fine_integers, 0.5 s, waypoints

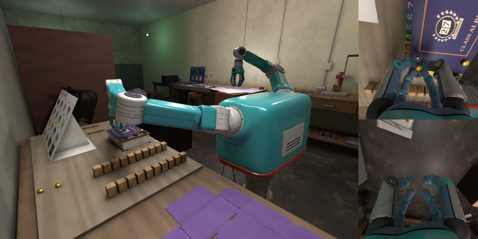R 389 -292 274, 0 -1 -100, 89 -46 0, 28, tips 0 -21 123, 21 0 123, 0 21 124, -21 0 123. L 460 526 106, 0 -1 -100, 84 -54 1, 13, tips 0 12 123, 12 0 123, 0 -14 123, -14 0 123. Base. Camera -369 755 410, 78 -56 -30, -59 -81 -1
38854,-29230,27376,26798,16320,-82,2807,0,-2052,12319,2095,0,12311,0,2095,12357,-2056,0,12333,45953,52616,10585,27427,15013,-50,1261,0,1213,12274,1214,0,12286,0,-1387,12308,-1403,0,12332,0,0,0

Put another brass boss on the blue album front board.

38880,-29220,27367,26801,16320,-91,2820,0,-2049,12339,2068,0,12300,0,2035,12358,-2083,0,12343,46264,52724,7955,27435,15012,-53,0,0,299,11804,211,-200,11786,-200,105,11459,-102,-200,11632,-19,1,0
